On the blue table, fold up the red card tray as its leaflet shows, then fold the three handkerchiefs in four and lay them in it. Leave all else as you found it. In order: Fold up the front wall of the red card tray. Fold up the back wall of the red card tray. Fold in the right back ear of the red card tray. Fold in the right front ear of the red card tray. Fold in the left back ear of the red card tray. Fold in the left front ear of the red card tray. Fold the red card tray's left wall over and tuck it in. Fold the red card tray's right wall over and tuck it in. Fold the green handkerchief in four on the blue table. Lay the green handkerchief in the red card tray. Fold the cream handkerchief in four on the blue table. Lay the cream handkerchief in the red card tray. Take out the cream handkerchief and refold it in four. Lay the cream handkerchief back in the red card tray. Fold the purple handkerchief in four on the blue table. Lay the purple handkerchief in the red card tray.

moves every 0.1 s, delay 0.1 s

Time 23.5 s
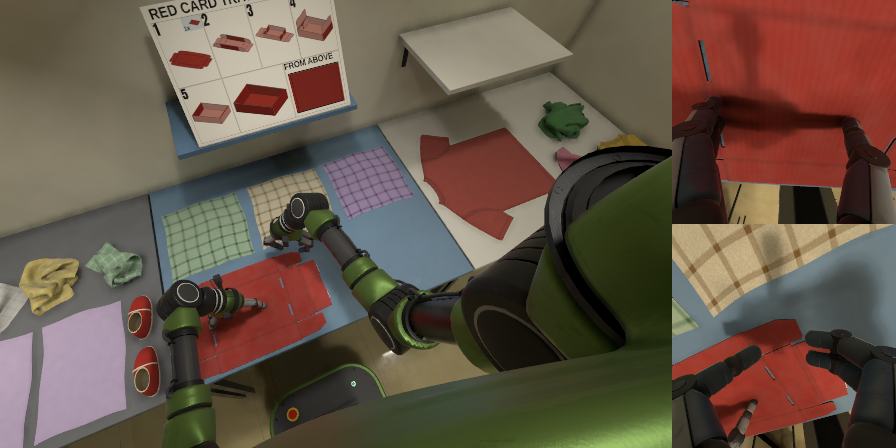C560 R465720358500600499600500502041t500470630i512528631m488529631e531651288 L430729310500600500593500538126t500575645i512426647m488426647e444655224

R490503498501512500500t500503499i500497499m500497499 L501502499
R490502498501512500500t500503500i500498500m500497500 Lt500499500i500505501
R490503498501512501500t500504498i500497499m500497499
R490502498500512501500t500501500i500499500m500499500 Li500504501m500503501
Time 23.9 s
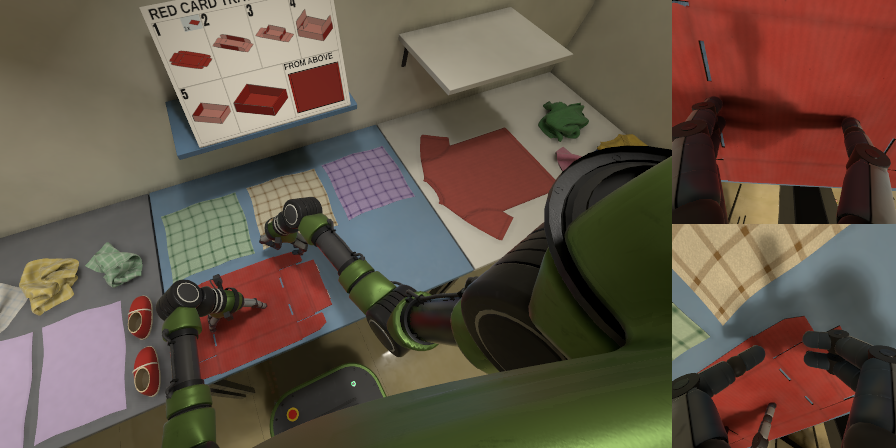C560 R461721358501600500599499485035t500474629i512525630m488526630e530652287 L430729310500600500593500538126t500575645i512426647m488426647e444655224

R490503498500512500500t500500501
R490502498500512500500
R490503498500513500500
R490503498500513500500 Lt500499501i500503501
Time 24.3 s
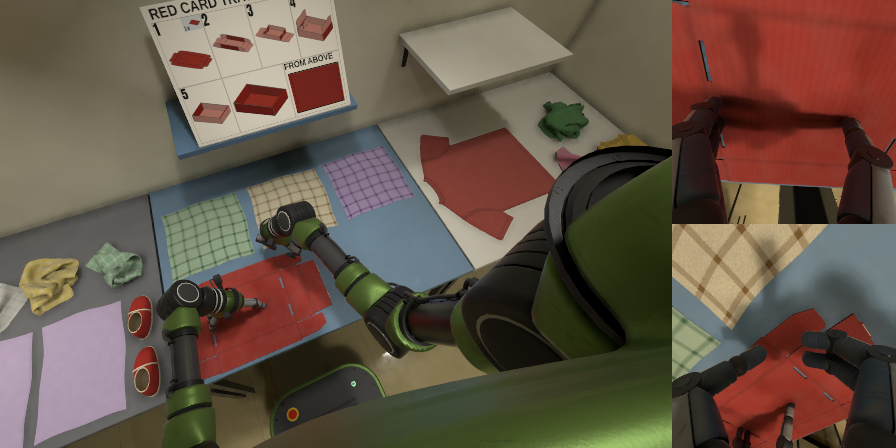C560 R458722357500600499596500473034t500474629i512525630m488525630e529651287 L430730310500600500593500538126t500575645i512427647m488426647e444655224

R490503498501512500500 Lm500503501
R490502499501512500500
R490502498501512500500
R490502498500512500500 L501503499
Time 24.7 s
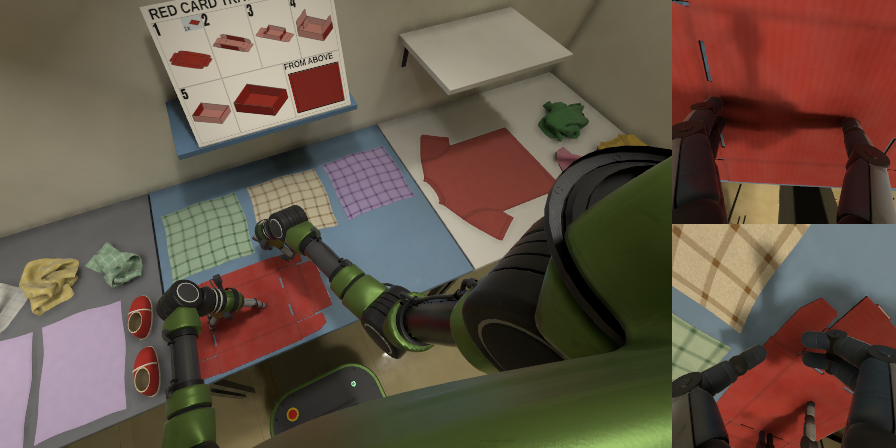C560 R454724357500600500591500458034t500474630i512525630m488525630e528651287 L430729310500600500593500538126t500575646i512427647m488426647e444655224

R491503498500512500500
R491502498500511501500 L501502499
R492502498500510501500 Li500502501
R494502499500508500500
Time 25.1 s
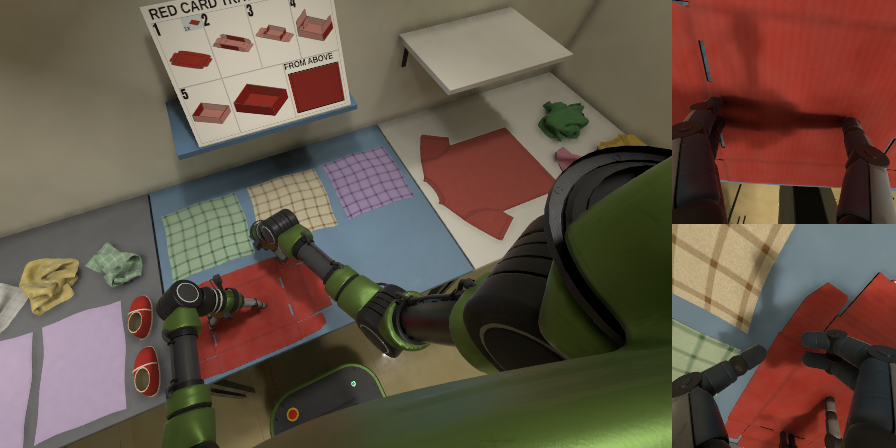C560 R450725356500600499583500444034t500474630i512525630m488525630e525651287 L430730310500600500593500538126t500575646i512427646m488426647e444655225

R496501499500506500500
hold
hold
hold
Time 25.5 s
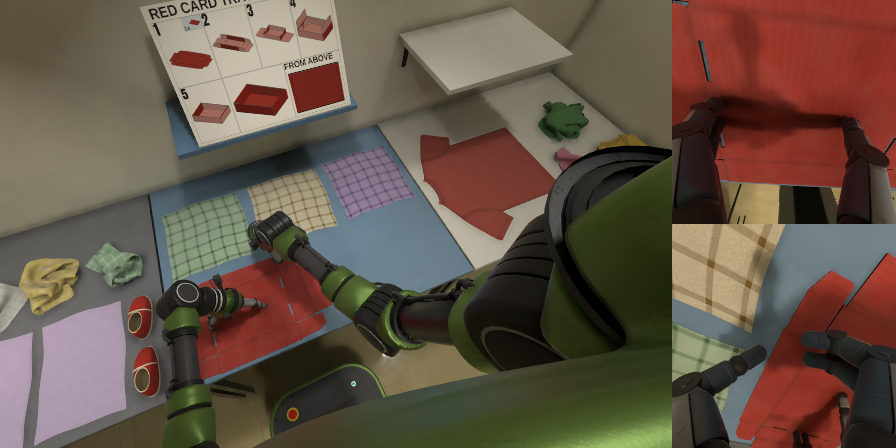C560 R449725356500600499579500439034t500474630i512525630m488525630e524650288 L430729310500600500593500538126t500575646i512426647m488426647e444655224

hold
L501504499
L501506499
L502508499
hold
L501509499m500503501
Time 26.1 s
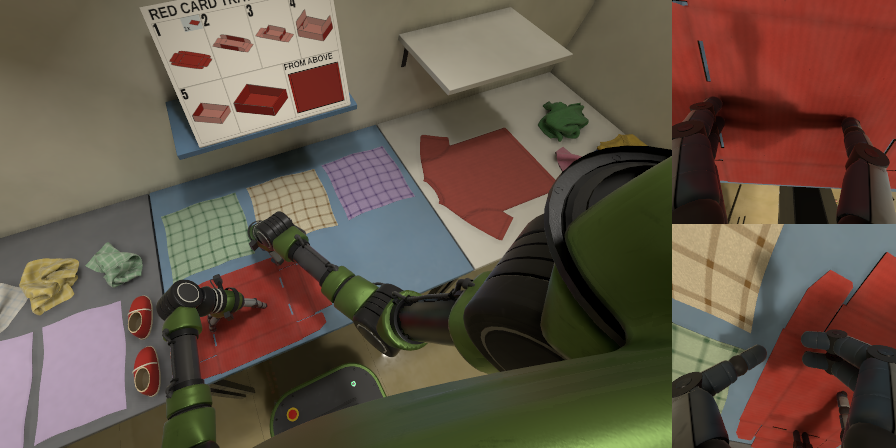C559 R449725356500600499579500439034t500474630i512525630m488525630e524650288 L429730310500600500593500538126t500575646i512426646m488425646e444655225

Lt500499500i500503502m500504501
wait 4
Lm500505502
L501509498i500504501
hold
Li500505502m500505503
Lt500499501i500505502
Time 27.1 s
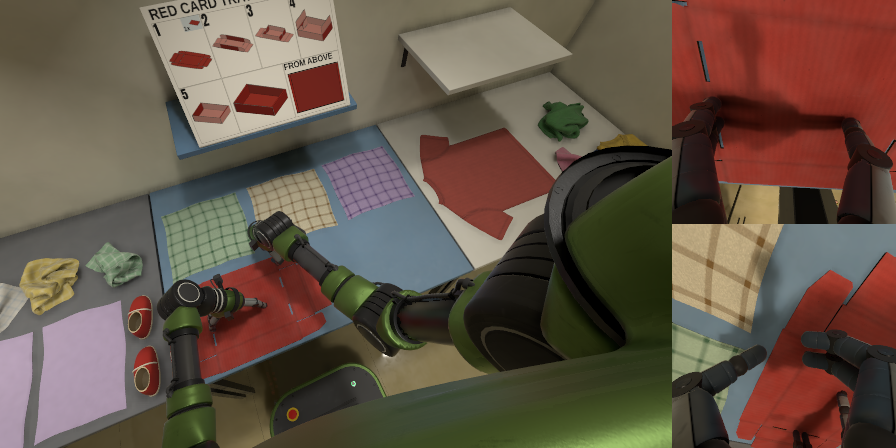C559 R449725356500600499579500439034t500474630i512525630m488525630e524650288 L429730310500600500592500538126t500575645i512425646m488425646e443655225

hold
Lm500506502
Li500505502m500506502
R500500500500500499500
R500501500499499498500 Li500505502
R500502500497499496500
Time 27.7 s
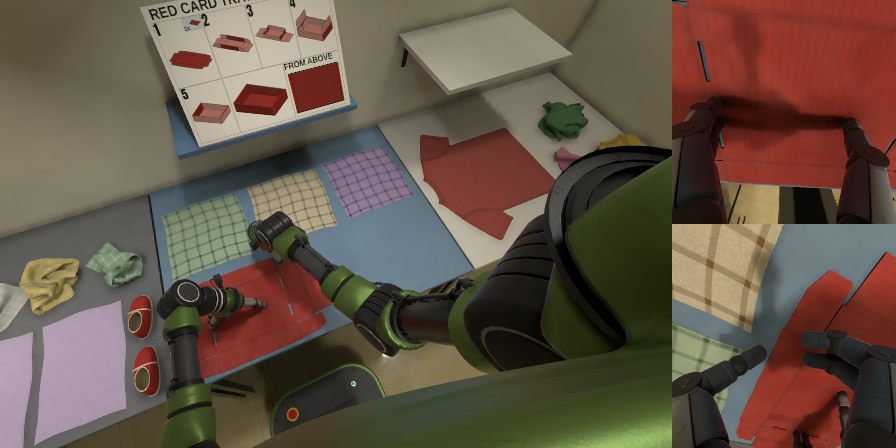C559 R449725356500600499579500439034t500474630i512525630m488525630e524650288 L429730310500600500593500538126t500575646i512425646m488425646e443655225

R500503499495499493500
R499503499494498491500 Lm500507503
R499504499493497489500 Li500506502
R500505499492497489500
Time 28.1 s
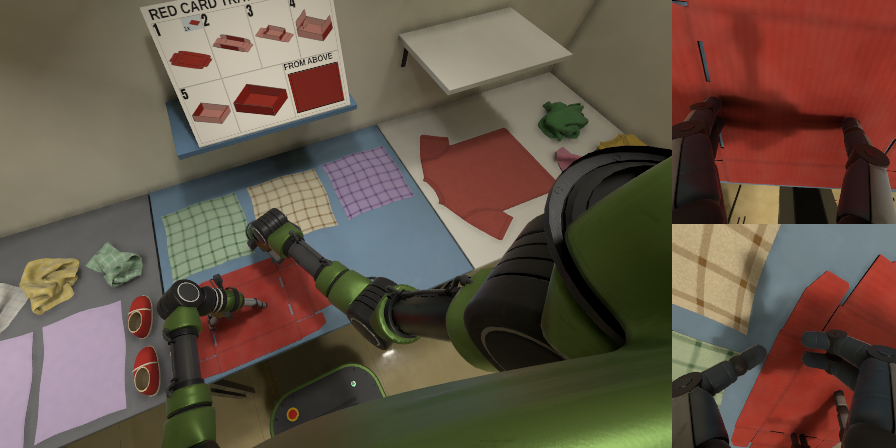C559 R449726356509599494580489441034t500474630i512525630m488525630e518648293 L429730310500600500593500538126t500575646i512425646m488425646e443655225

R500506499491497488500 Lm500507502
R500505499491498488500
R500504499492498489500
R501503498494498491500
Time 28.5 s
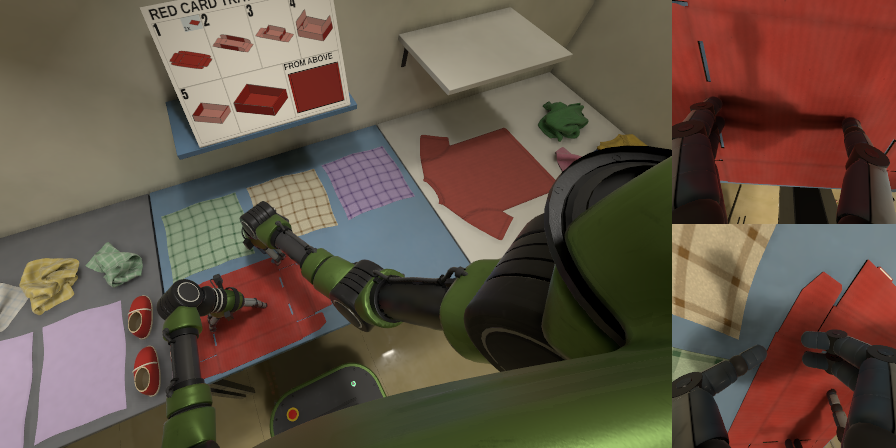C559 R449728355523596484579472445034t500474630i512525630m488525630e510642301 L429730310500600500593500538126t500576645i512426646m488426646e444655225

R501502499495498494500 Lt500498500
R501502499497499496500 Lm500507503
R500501500 Lt500498501
hold
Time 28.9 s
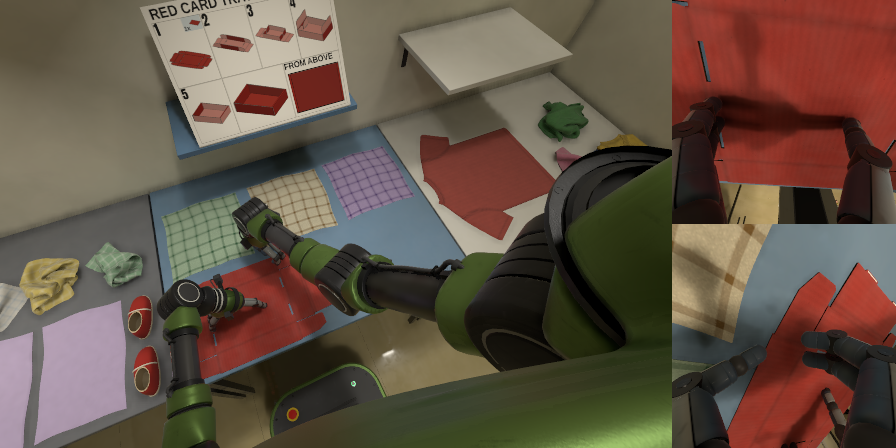C559 R450729355531593479577463448034t500474630i512525630m488525630e505638304 L429730310499600500592501538126t500576645i512426646m488425646e444655225

hold
Lt500497501
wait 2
Li500506503m500508503
R500501501
hold
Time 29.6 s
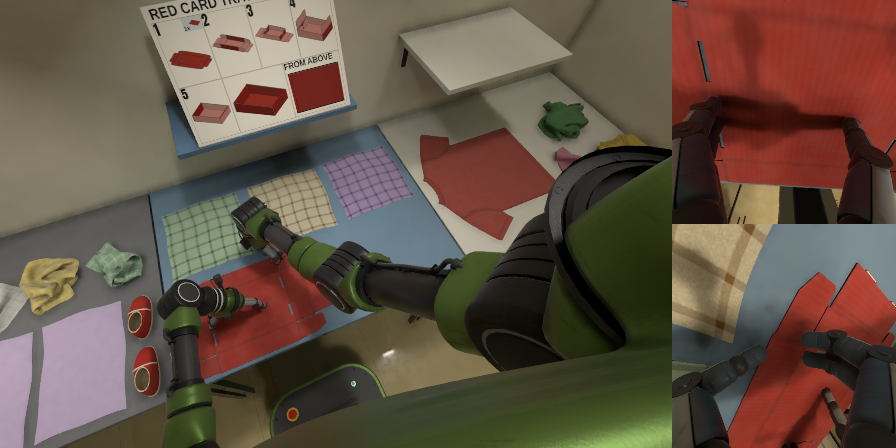C559 R450729355531593479577463448034t500474630i512525630m488525630e505638304 L429730310499600500593500538126t500575645i512426647m488425646e444655225

hold
hold
hold
R500501500 Lt500497502i500507502
R500502500
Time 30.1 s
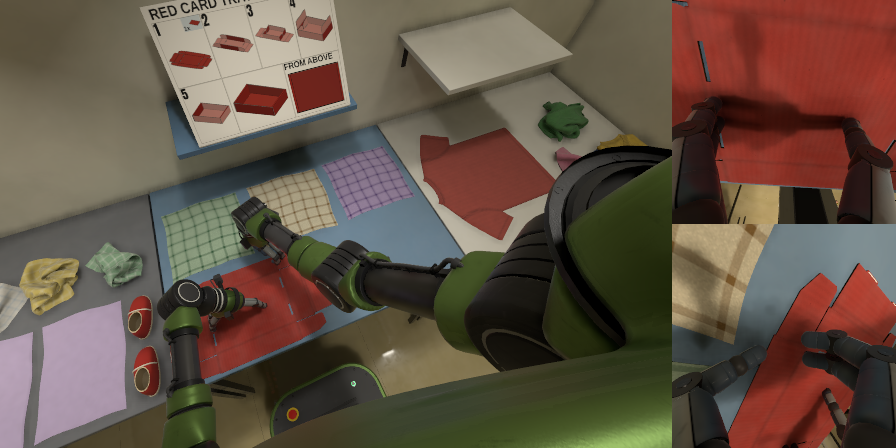C559 R449730355531593479577463448034t500474630i512525630m488525630e505638305 L429730310499600500593501538126t500575645i512426647m488426646e444655225

R500502500
R500502500 Lm500508503
R500502500
R501503500
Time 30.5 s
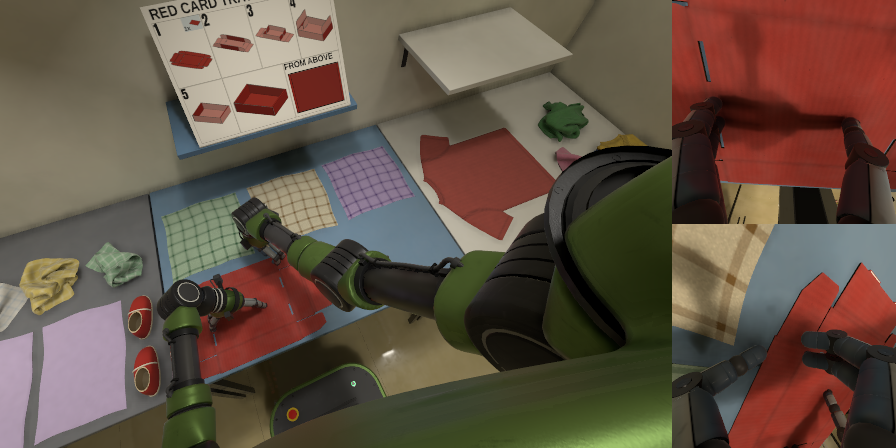C559 R450730355531593479577463448034t500474630i512525630m488525630e505637305 L429730310500600500593500538126t500575646i512426646m488426647e444655225

R501503500
R501503500
R500503500 Lm500509503
R500503500
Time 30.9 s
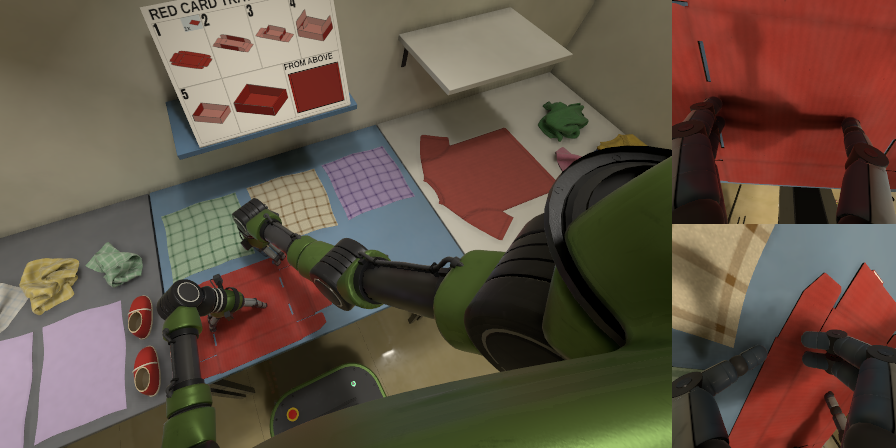C559 R450731355531593479577463448033t500475629i512525630m488525630e504637305 L429730310500600500593500538126t500575646i512426646m488426647e444655225

R501504499t500499500
R501504499t500498501
R501499499t500497501
R501499499t500496502
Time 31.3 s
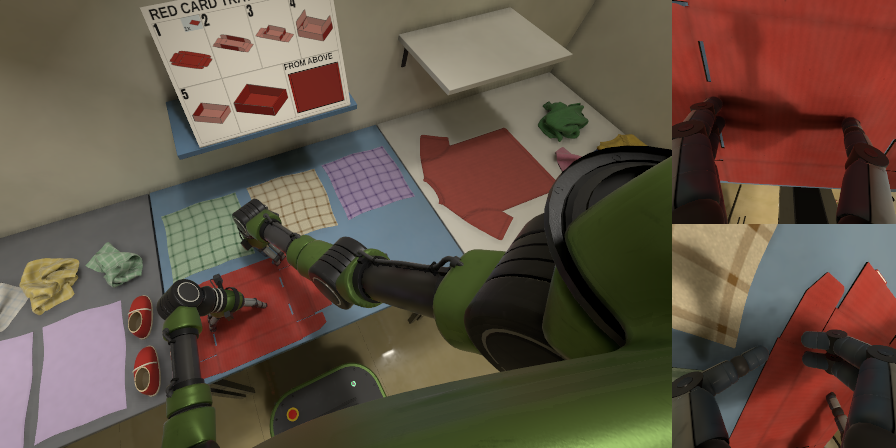C559 R449732355531593479577463448032t500476628i512525630m488525630e504637306 L429730311500600500593500538126t500575646i512426646m488426647e443655225

hold
Rt500497501
Rt500497501
Rt500496501 Lt500496501
R501501499
R501501498
R502501497t500497502
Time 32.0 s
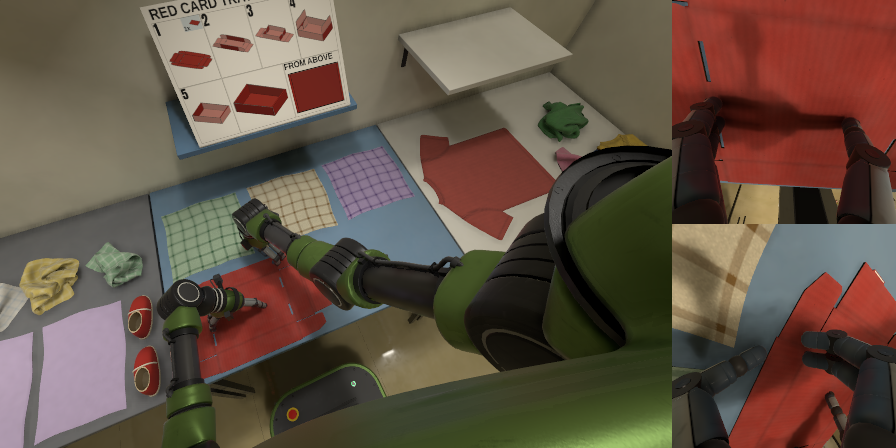C559 R449731355531593479577463448034t500474629i512525630m488525630e504637305 L429730310499600500593500538126t500575645i512426646m488426646e443655225

R502501497 Li500507503
R502501496
R502502495
R502502495
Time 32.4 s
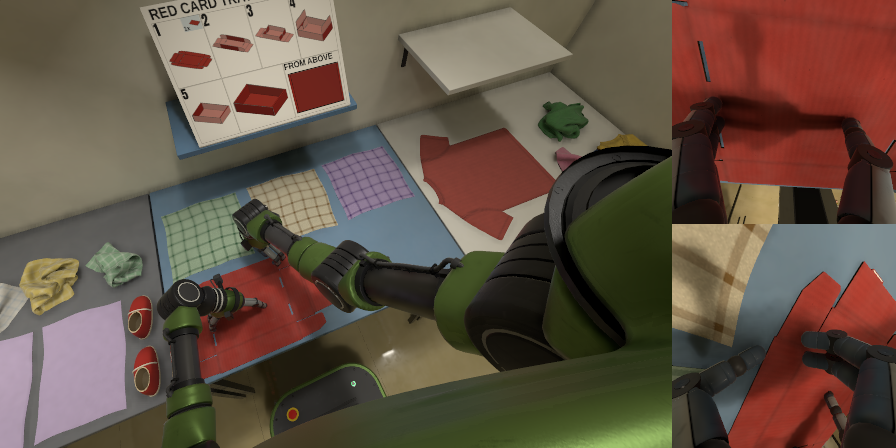C559 R450731355531593480577463448035t500473630i512525630m488525630e505638304 L429730310499600500592501538126t500575645i512426647m488426646e443655225

R503502496t500499501
R503502496
R503502495 Lt500496502
R503502495
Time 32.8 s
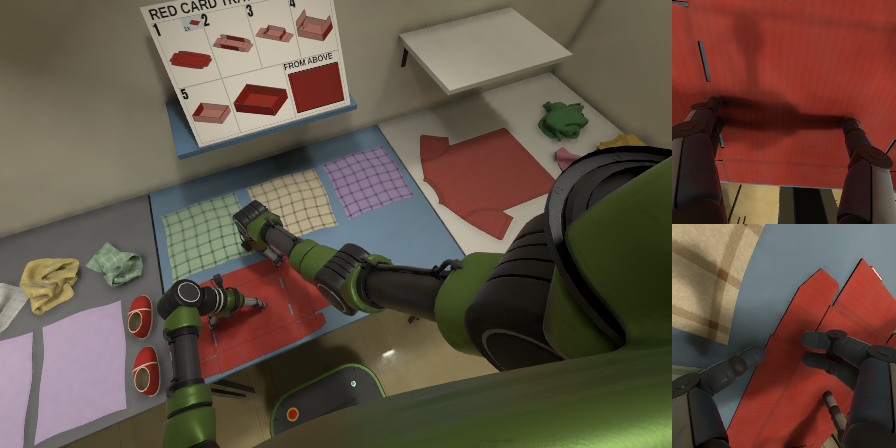C559 R450731354530593480577463448035t500473630i512525630m488525630e506639303 L429730310499600500593501538126t500575645i512426647m488426646e444655225

R503502496t500499501
R503502496t500500501
hold
Lm500510504
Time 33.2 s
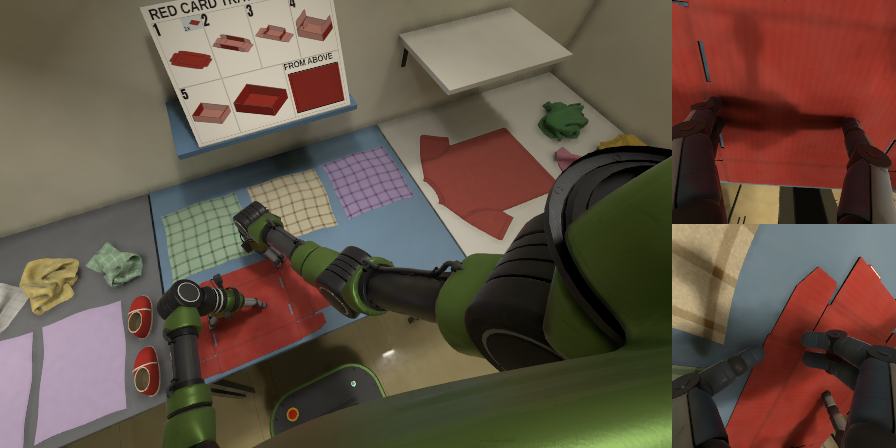C559 R450731353530593480577464448036t500472630i512525630m488525630e507640302 L429730310499600500592500538126t500575645i512426647m488426646e444655225

Rt500502500
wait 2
R502503496t500503500 Lt500496502m500510503
R503503495
R503503494t500503499
R504503493t500504499
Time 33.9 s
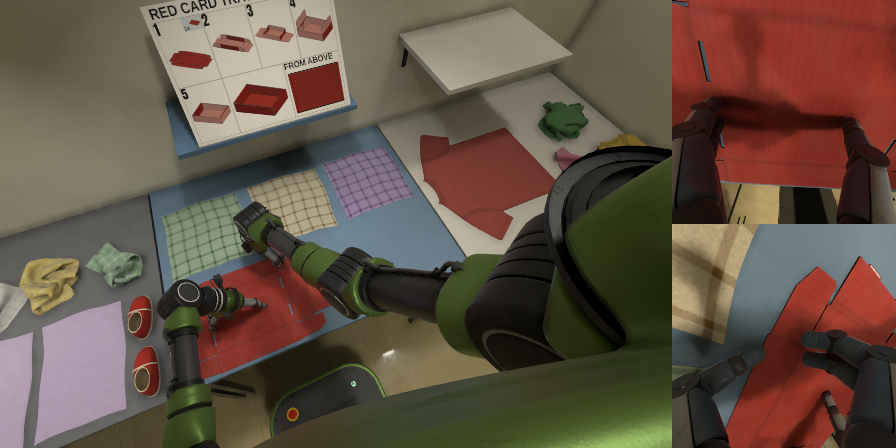C560 R450731353530593480577464448036t500472630i512525630m488525630e507640302 L429730310500600500593500538126t500575646i512426647m488426647e444655225

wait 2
R503502494t500505499
R502501494
R502500494t500506498 Li500508502
R502499495t500507498
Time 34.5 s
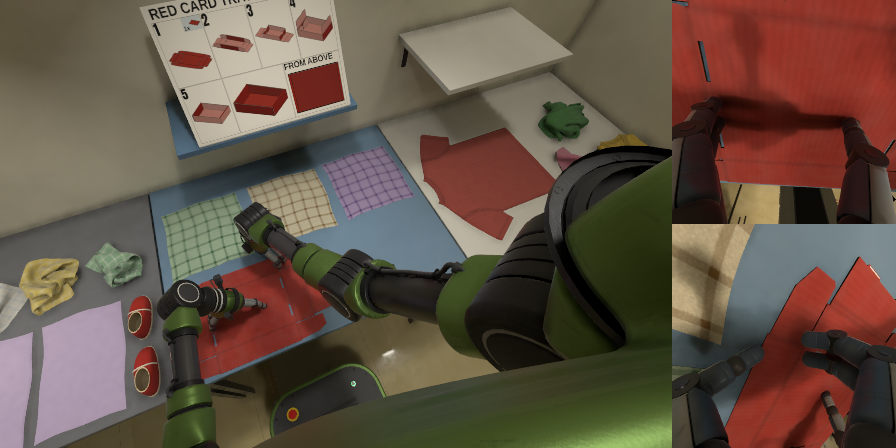C560 R451731352530593480577464447037t500471630i512525630m488525630e508641301 L430730310500600500593500538126t500575646i512426647m488426647e444655225

R502498495
R501497495t500508497 L501509499
R501496494
R501496494t500509497 Li500507503
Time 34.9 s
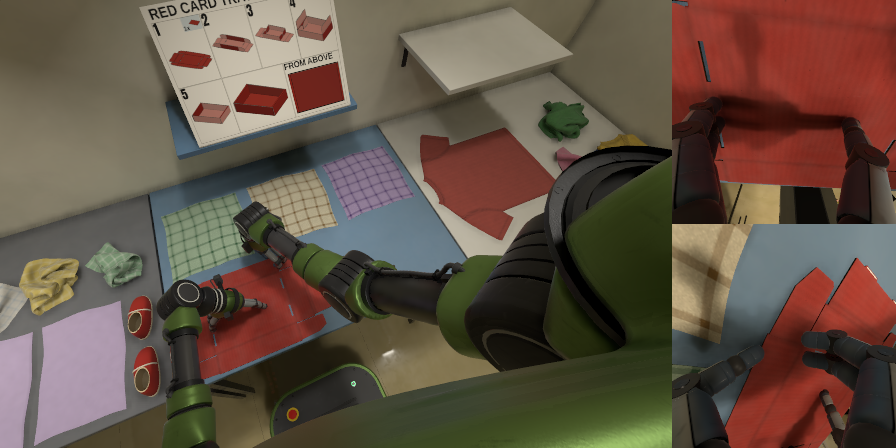C560 R451730352530593480577463447036t500472630i512525630m488525630e508641300 L430730310500600500593500537126t500575646i512426646m488426646e444655225

R501495494t500509497
R502495494
R502496494t500509496
R502496494 L500509499500499499500
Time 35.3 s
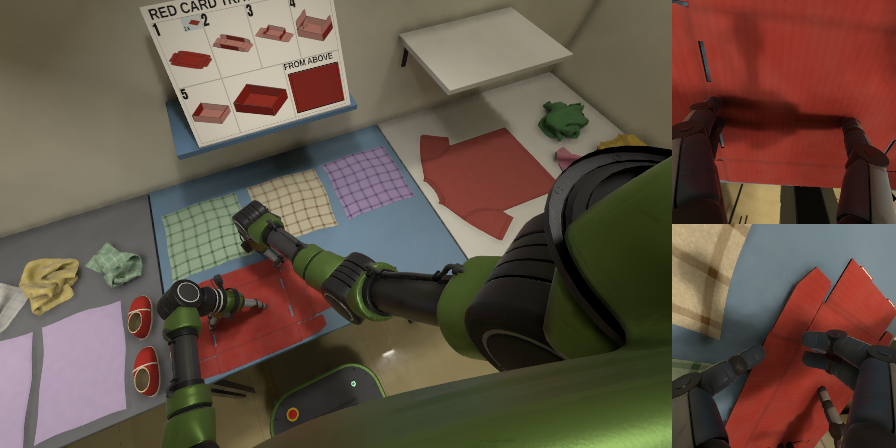C560 R451728351531593479577463448033t500475629i512525630m488525630e509642299 L430730310500600500593500537126t500575646i512426647m488426647e444655225

Rt500499500
Rt500494502
L501509499t500495502
hold
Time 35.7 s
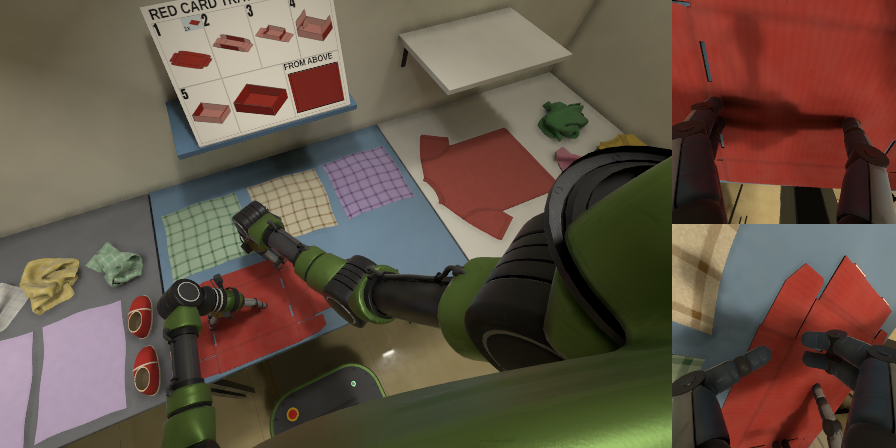C559 R451727351531593479577463448030t500478628i512525630m488525630e510642299 L429730310499600500593501537126t500576645i512427647m488427647e443655226

Rt500498501
Lt500499500i500499500m500499500
hold
hold
hold
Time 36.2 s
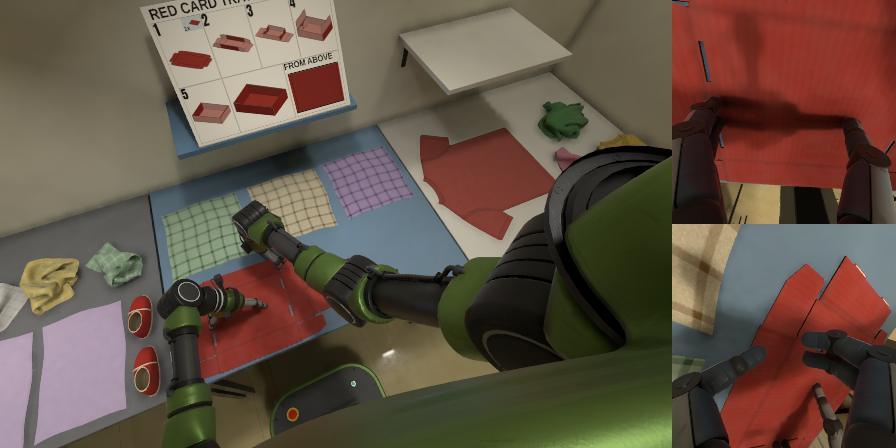C559 R451727351531593479577463448034t500474629i512525630m488525630e510642299 L430730310500600500593500537126t500576645i512426646m488425646e443655225

Li500501500
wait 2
Lm500502501
Li500501501
Lt500495501i500506501m500506501
L500505498t500487501i500514501m500514501
L500501497
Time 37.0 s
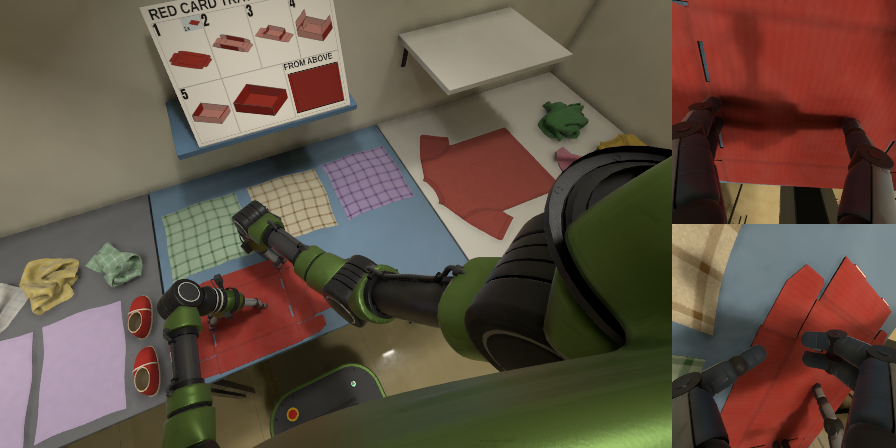C559 R451727351531593479577463448034t500474629i512525630m488525630e510642299 L430730310500600500593500537126t500575644i512426645m488426645e443655225

L502494496t500485501i500515501m500506501
L503489493500499499500t500487500i500515501m500498501
L505484491501496498500t500488500i500514501
L506483487502493497500t500488500i500513500
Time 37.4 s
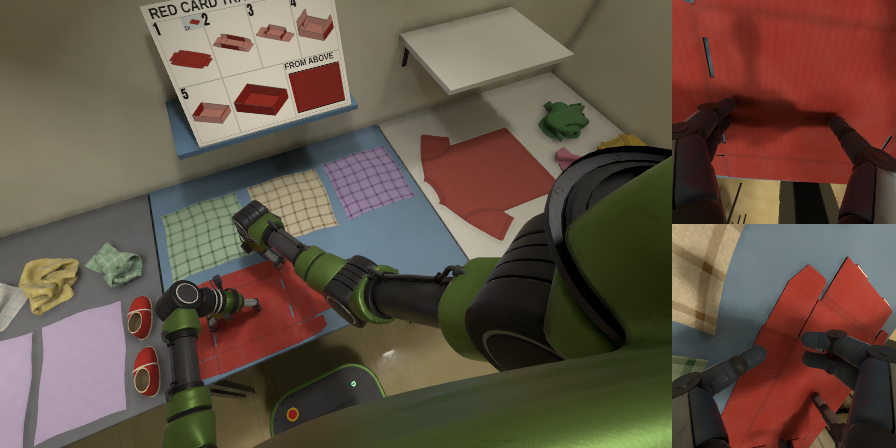C560 R452727350531593479577463448034t500474629i512525630m488525630e511642298 L431727308501600500592499539103t500557645i512444646m488429646e445655221

R500499500 L507486484503490496500t500487499i500513499
R499498503 L507489482503489496500t500488495i500512494
R496498506 L508491482503488496500t500487489i500513488
R494497507 L508492482503488496500t500487486i500513486
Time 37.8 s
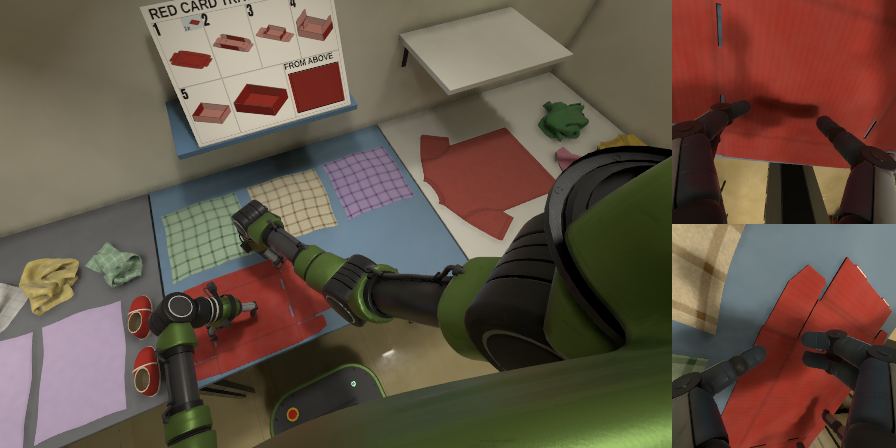C560 R451727351531593479577463448034t500474629i512525630m488525630e510642299 L432723303505600503587494549083t500543643i512459643m488428646e448655216

R491498505501498501500 L508493482503488496500t500491494i500503499m500506501
R489499502501496503500 L508493481503488496500t500488498i500507500m500518503
R487500499502494504500 L509492481503487496500t500498497i500503497m500507500
R487501496502494505500 L509492480503487496500i500502494m500509499
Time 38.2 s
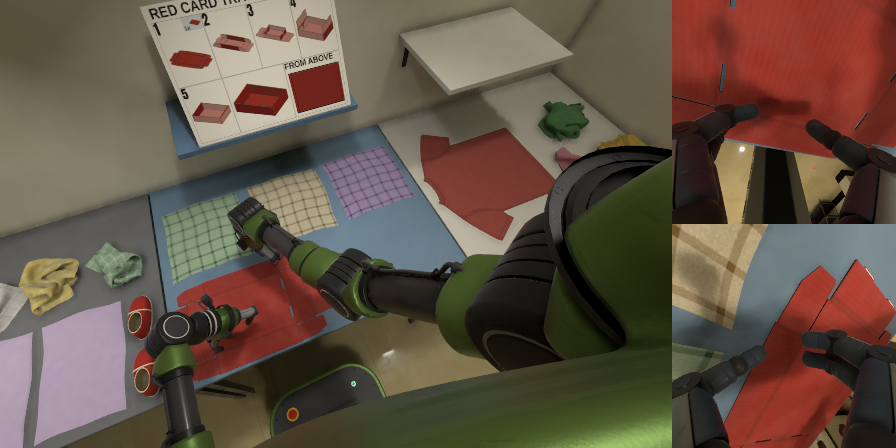C560 R447726353530594481580465451034t500474629i512525630m488525630e507640301 L436720296510599508577487562056t500528633i512470635m488440648e454652204

R487501495502493505500 L509494481503488495500i500499495m500507498
R487502495502494505500 L510497481503488495500i500499498m500509499
R486502495502494505500 L512501482504488496500m500511499
R486502496503494505500 L513505482505488496500m500512498
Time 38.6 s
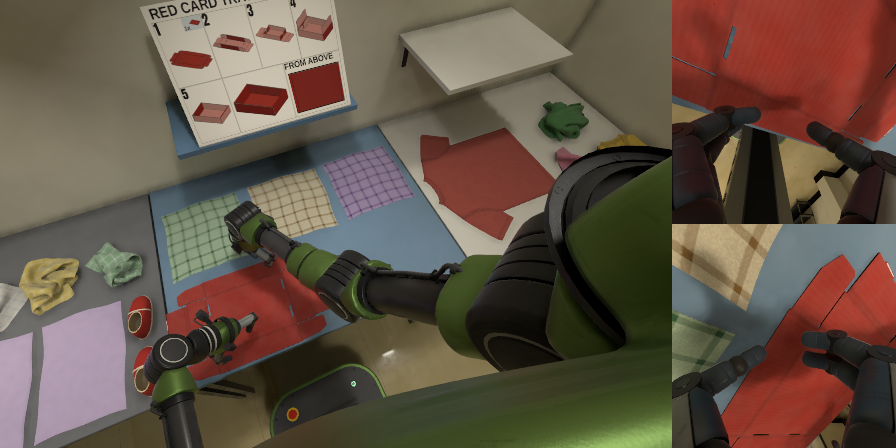C560 R443727351526595485585470456034t500474629i512525630m488525630e506640300 L438718291513598513568481571056t500531630i512470631m488447647e458650197

R486501495503493505500 L515508482506489497500m500512494
R487501495502493505500 L515509482507489497500m500513487
R487501495502494505500 L516509482507489497500m500512486
R487501496502494505500 L516510483507489496500t500493497i500505499m500503502
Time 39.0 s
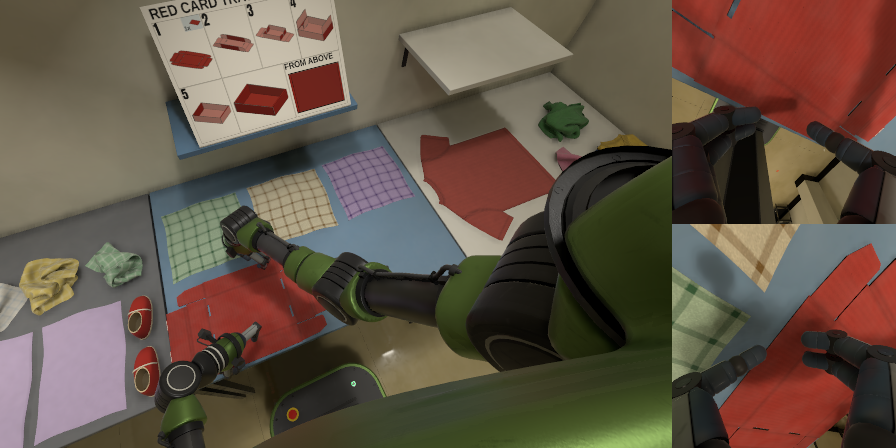C560 R437728350521597490590477463034t500474629i512525630m488525630e505640299 L444721284515596523555472579046t500531630i512470631m488466635e465645185

R486502495502494505500 L516510483506488496500t500487494i500509497m500505505
R486502495502493505500 L516510483506488496500t500500499i500501500m500499499
R487502495502493505500 L516510482506488496500t500506502i500496501m500503492
R489503496502494504500 L516510482507489496500m500501492
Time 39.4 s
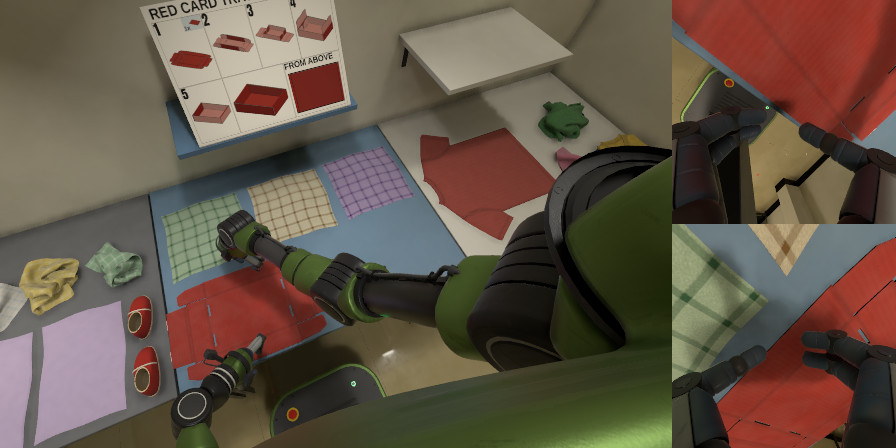C560 R432729349516599494594483470034t500474629i512525630m488525630e504640299 L449725279516593532542464583039t500527628i512473630m488469635e467640177

R492506496502496503500 L515509483506490497500m500501496
R495509497 L513508485505491498500i500499500
R497509498 L510506489504493498500
R499507499 L507505491503495498500
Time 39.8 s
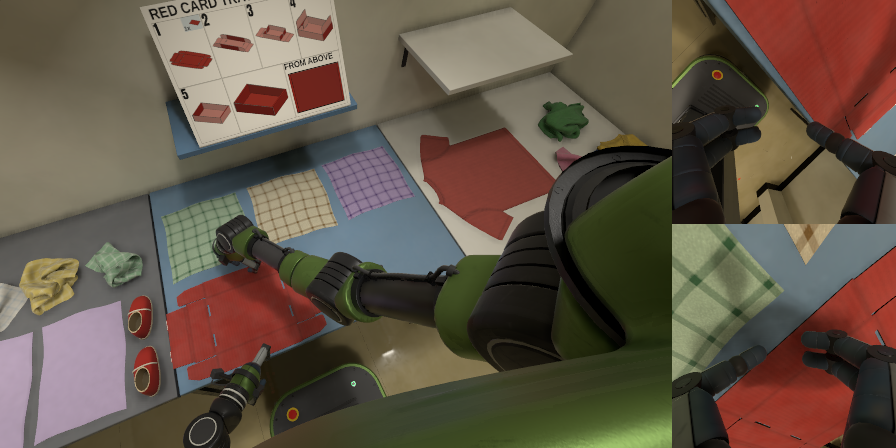C560 R429731348514599496595486473034t500474629i512525630m488525630e502638299 L454728274515590540531457585044t500531629i512470630m488470631e462636169

R500504499 L504503495502497499500
hold
hold
hold
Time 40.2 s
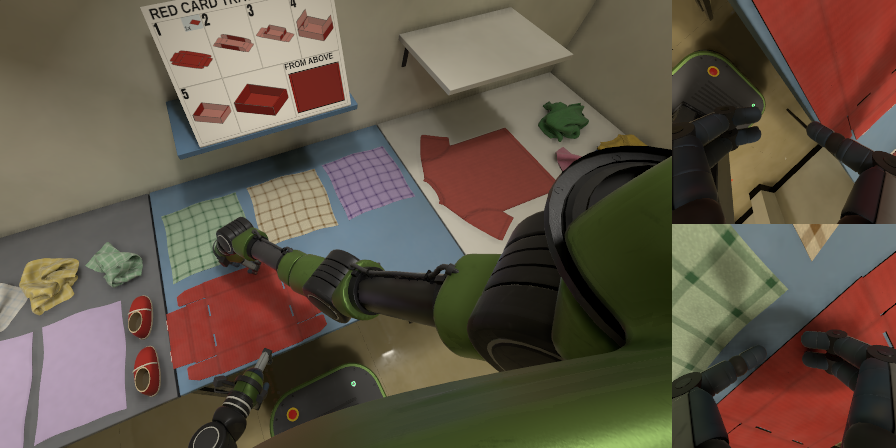C560 R429733348514599496595486473034t500474629i512525630m488525630e501638300 L455728273515590542528455585044t500531629i512470630m488470631e460635167

hold
hold
hold
R501498499 L501499500
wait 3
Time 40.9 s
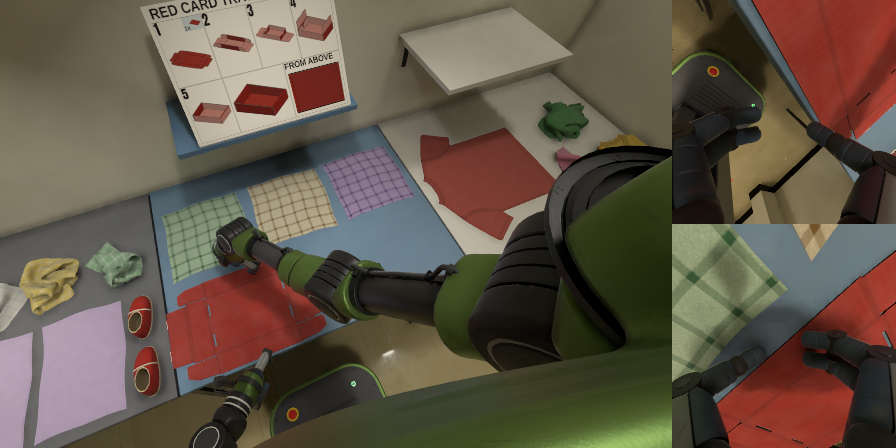C560 R429732348514599496595486473034t500474629i512525630m488525630e502638299 L455728273515590542528455585044t500531629i512470630m488470631e459635167

R500501498 L501500500
R498502496 L501501500
R498501496 L501502499
R499500496 L501503499
R502500495 L501503499
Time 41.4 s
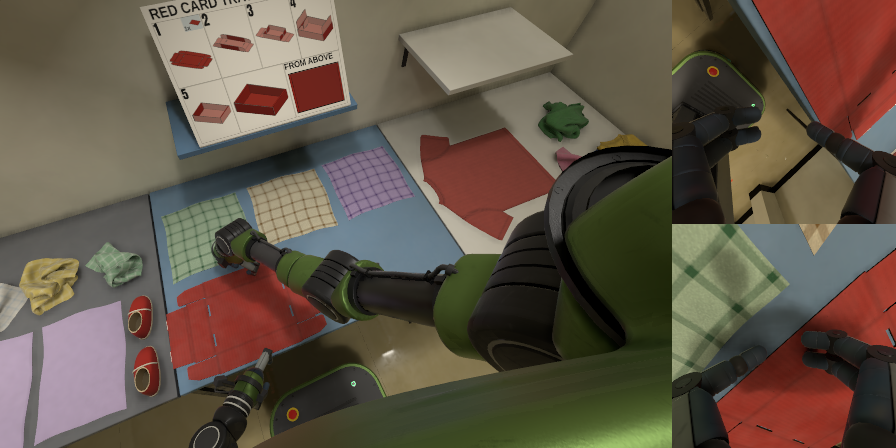C560 R428733347514599496595486473034t500474629i512525630m488525630e501638299 L455729273515590542528455585044t500531629i512470630m488470631e459636168

R503500494 L501504500
R504500492 L501504500500500501500
R505500491 L501504499
R505500491 L502504499
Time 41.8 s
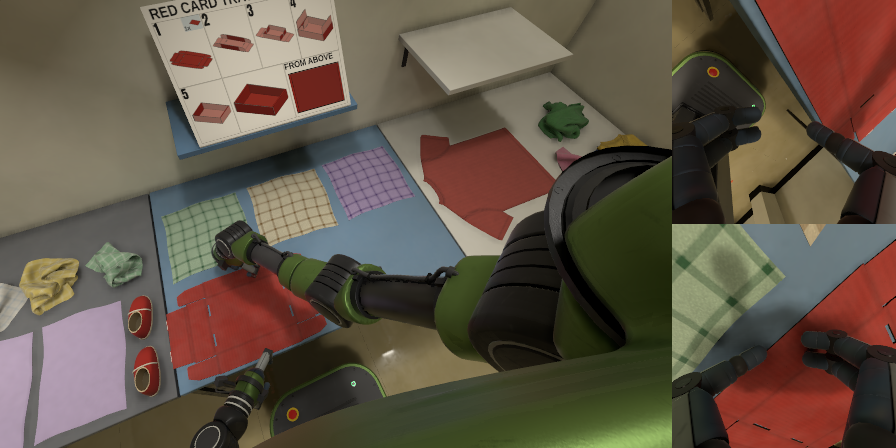C560 R429733345514599497595486473034t500474629i512525630m488525630e502639298 L455730273515590542528456585044t500531629i512470630m488470631e458636168

R505500491 L501504499
R505500491t500499501 L501504500
R504500491 L501505500
R504500491 L501505500
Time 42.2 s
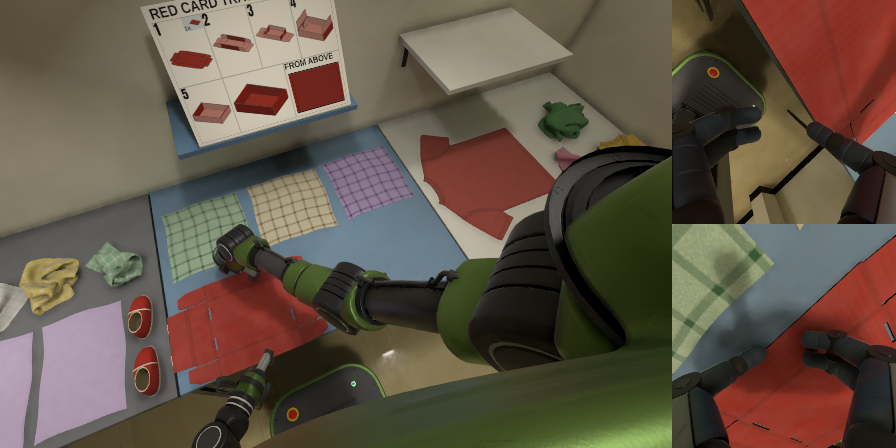C560 R430733342513599496595486473034t500474630i512525630m488525630e506642295 L455732273515590542528456585044t500531629i512470630m488470631e457637169

R504501490 L501505499
R505501490 L501504499
R505501490 L501504499
R505501491 L501504499500500501500
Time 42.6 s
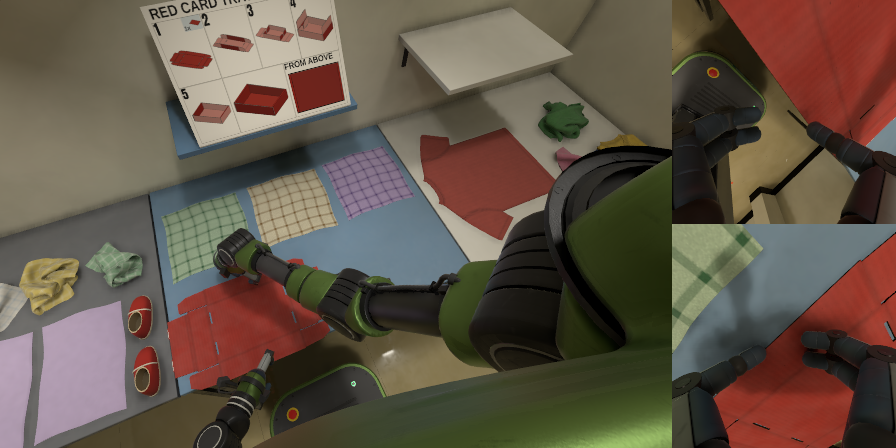C560 R431733339513599497595486473034t500474630i512525630m488525630e508644292 L455734273515590542528456585044t500531629i512470630m488470631e456637169

R504501492 L501503499
R503501494 L501502500
R503501495 L500502500
hold
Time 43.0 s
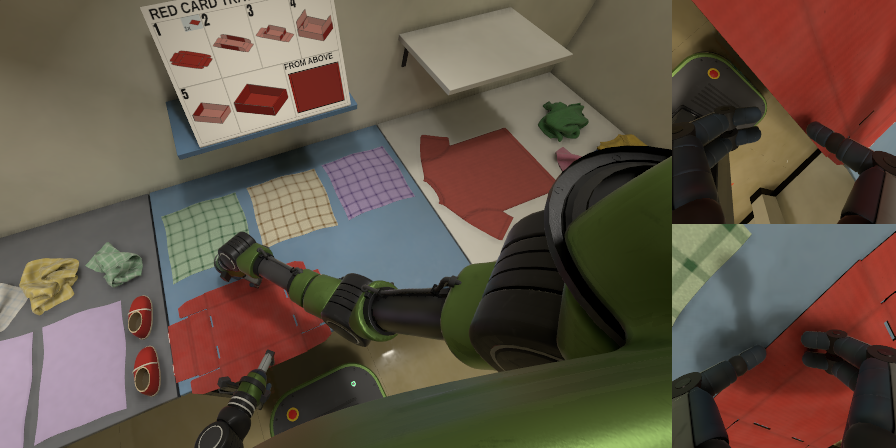C560 R432733337513599497595486473034t500474630i512525630m488525630e509645291 L455735273514590542529456585044t500531629i512470630m488470631e455638170

hold
hold
R502497499 L501499500
R503494498 L500499501
R505490497 L500499502
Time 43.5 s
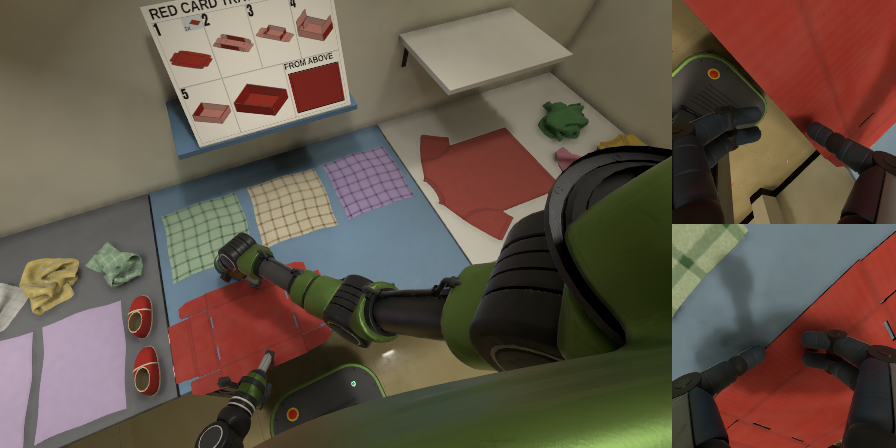C560 R432732336514599496595486473035t500473630i512525630m488525630e511645290 L455735273514590542529456585044t500531629i512470630m488470631e455638170

R508488495500499501500t500501500 L499500504
R514491490500497502500t500501499 L499500505
R519494486500495503500 L498500505
R523498483500494504500 L498500505
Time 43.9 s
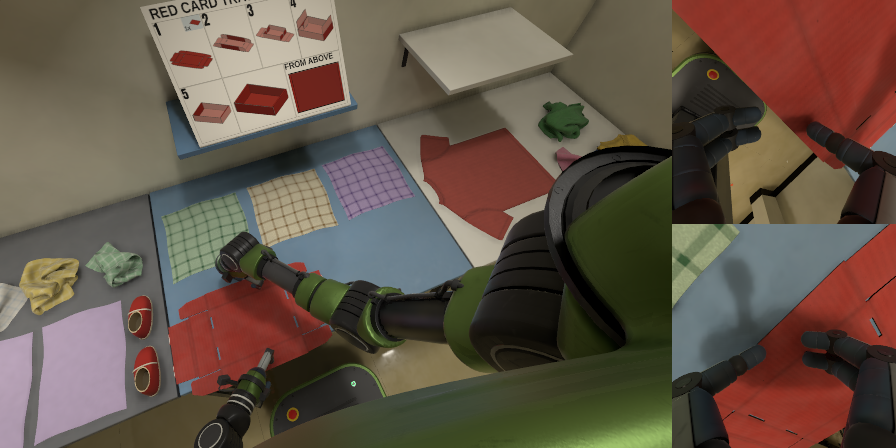C560 R435729335513599497596487474034t500474630i512525630m488525630e515647288 L454735275514590542529456585044t500531629i512470630m488470631e456638171

R524499482501494504500 L498500505
R524499481501494504500 L498500506
R524499481501494504500 L498500506
R524499481500494504500 L498500506
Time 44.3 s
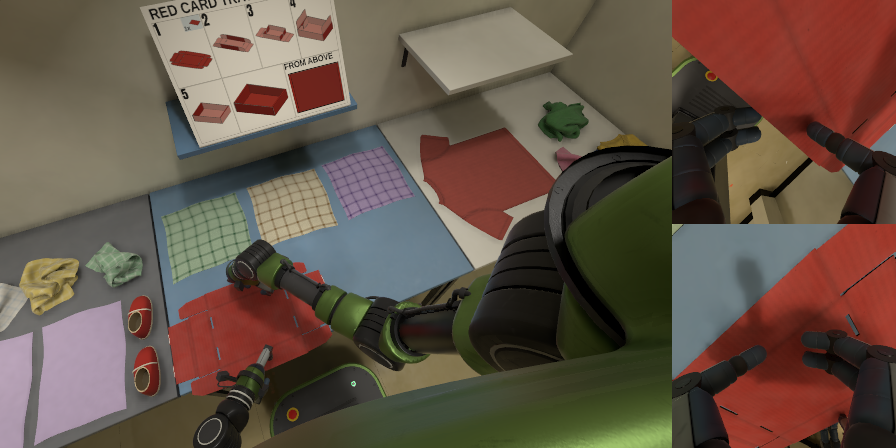C560 R443729328508600499598492482034t500474629i512525630m488525630e528653279 L453735277514590542529456585044t500531629i512470630m488470631e458640173

R524500482500494504500 L498500506
R523500482500494504500 L498500506
R523501482500494504500 L498499506
R520503484500495503500 L498499505
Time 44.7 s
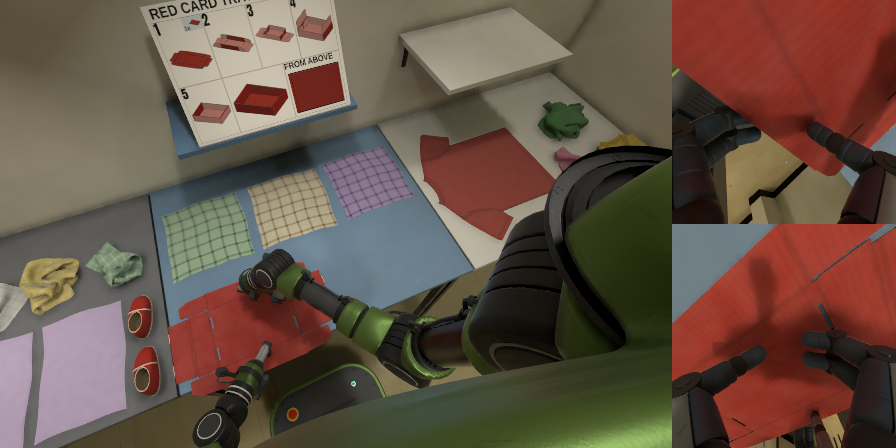C559 R450729323503600499599497488034t500474629i512525630m488525630e536654274 L452735279514590542529456585044t500531629i512470630m488470631e458641175

R516507487500497502500 L498500504
R511508490 L498500504
R507508494
hold
